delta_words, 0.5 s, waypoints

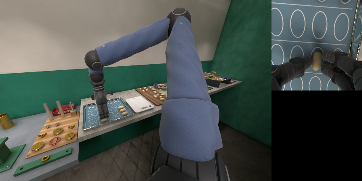R -216 377 498, 1 100 1, 47 0 -88, 17, tips 0 -20 177, 15 19 178, -15 19 179. Base. Head -56 22. Camera 406, 0 38 92, 100 0 0

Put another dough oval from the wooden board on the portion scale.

R right 26 up 35 away 16 tipaway 0 open 6t500497500i500503500m500503499 B500501500
